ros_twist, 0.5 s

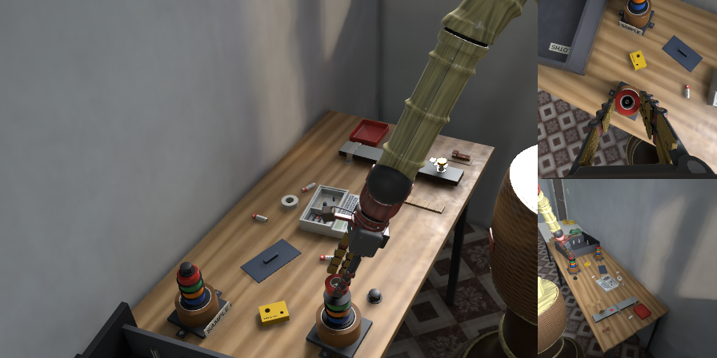R 560 254 187, 35 2 -93, 6 -100 0, 49. Base. Camera 489 1043 1082, 19 -77 -61, -98 -15 -11

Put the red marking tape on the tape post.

twist: {linear: {x: 0.000, y: 0.000, z: -0.024}, angular: {x: 0.00, y: 0.00, z: -0.01}}
gripper: {position: 0.039}
cmd_vel: {linear: {x: 0.000, y: 0.000}, angular: {z: 0.000}}
